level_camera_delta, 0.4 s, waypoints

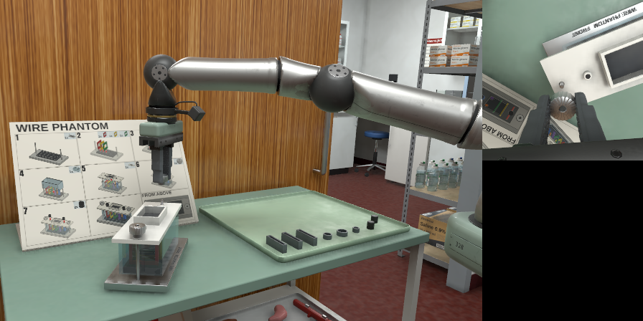R -167 215 896, 0 100 0, -33 0 -95, 25. Base. Camera 1242, 1 19 98, 100 -4 0

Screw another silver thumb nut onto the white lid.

R501524501500500500475 B500500500
